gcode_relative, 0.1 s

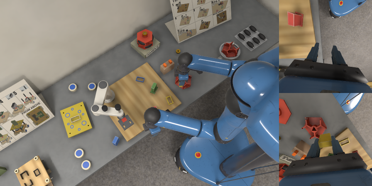R 439 101 110, 0 -1 -100, -83 55 -1, 39. L 292 413 135, 0 0 -100, -98 22 0, 44. Base. Camera 4 615 1400, 36 -19 -91, -57 -82 -5

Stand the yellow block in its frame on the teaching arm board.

T1 G91 G1 X-7.3 Y22.4 Z-5.5 A0.2 B0.3 C3.9 S29.5
